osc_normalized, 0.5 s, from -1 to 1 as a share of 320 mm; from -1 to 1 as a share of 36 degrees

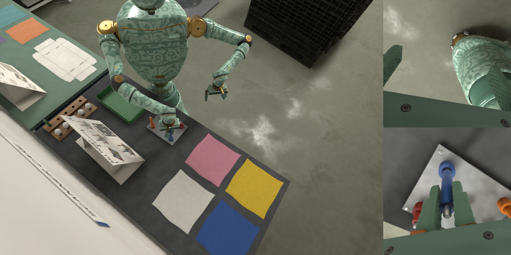R 537 18 112, 0 0 -100, 0 -100 0, 15. L 322 340 100, 0 0 -100, 0 -100 0, 110. Base. Camera 1107 8 1227, -46 11 -88, 16 99 4

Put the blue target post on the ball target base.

[-0.002, 0.001, -0.006, 0.000, 0.000, 0.000, 1.00, 0.000, 0.000, 0.000, 0.000, 0.000, 0.000, -1.00, 0.000, 0.000, 0.000]
